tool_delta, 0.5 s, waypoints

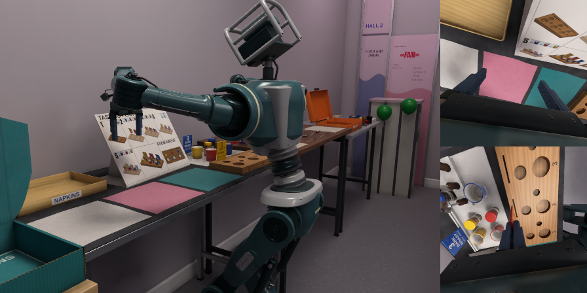R 81 246 1812, 0 100 -1, 82 0 -58, 3. L -332 219 1348, 0 100 0, 52 0 86, 110. Base. Camera 1263, 0 19 98, 100 0 0

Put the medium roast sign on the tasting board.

R503505548500500500501 L500500500500500500500 B500500500
